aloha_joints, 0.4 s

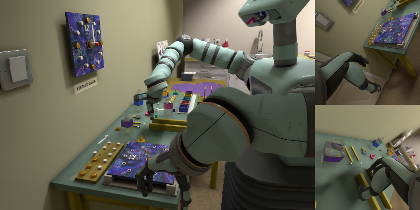R joints 116 44 -105 100 -131 117 -69, 517 -156 62, -1 0 -100, 26 -97 0, 28, tips 13 11 92, 13 66 92, 5 37 62. L joints 93 122 -86 122 130 -52 -2, 417 395 143, -1 0 -100, -86 50 0, 66, tips 12 0 104, 17 -79 105, 3 -79 105. Torso joints 187. Base. Camera 399 702 430, 9 -94 -34, -100 -10 -1
[1.629, 2.131, -1.496, 2.132, 2.262, -0.913, -0.039, 0.82, 0.012, 0.000, 0.104, 0.017, -0.079, 0.105, 0.003, -0.079, 0.105, 2.022, 0.772, -1.841, 1.752, -2.290, 2.042, -1.196, 0.34, 0.013, 0.011, 0.092, 0.013, 0.066, 0.092, 0.005, 0.037, 0.062, 0.187, 0.000, 0.000, 0.000]

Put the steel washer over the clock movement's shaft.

[1.628, 2.129, -1.496, 2.131, 2.262, -0.912, -0.039, 0.83, 0.012, 0.000, 0.104, 0.018, -0.079, 0.105, 0.003, -0.079, 0.105, 1.945, 0.859, -1.863, 1.627, -2.320, 2.010, -1.258, 0.28, 0.013, 0.015, 0.090, 0.013, 0.064, 0.091, 0.005, 0.037, 0.063, 0.187, 0.000, 0.000, 0.000]
